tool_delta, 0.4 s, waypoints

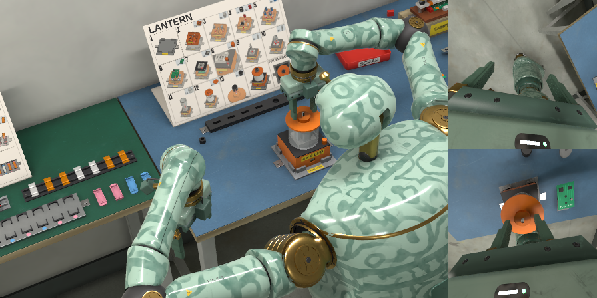R 115 1308 1437, 0 100 0, 91 0 42, 48. L -154 1254 1008, 0 100 0, 46 0 89, 110. Base. Camera 1471, -5 71 71, 100 7 0

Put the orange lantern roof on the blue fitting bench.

R501501513500500500485 L500500500 B500500500
